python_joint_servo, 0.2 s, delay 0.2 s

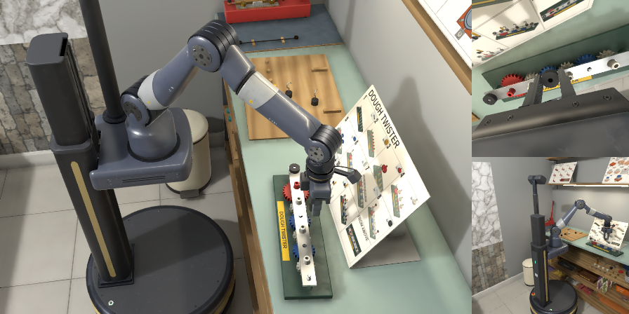R joints 40 48 65 0 66 -33, 480 -353 117, 0 0 -100, -13 -99 0, 30. Torso joints 503. Base. Camera 192 -1176 1162, 7 70 -71, 99 -12 -2
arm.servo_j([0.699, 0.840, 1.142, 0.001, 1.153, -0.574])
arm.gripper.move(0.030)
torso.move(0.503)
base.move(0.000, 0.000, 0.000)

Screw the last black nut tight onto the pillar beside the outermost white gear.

arm.servo_j([0.854, 0.965, 0.917, 0.002, 1.255, -0.729])
arm.gripper.move(0.024)
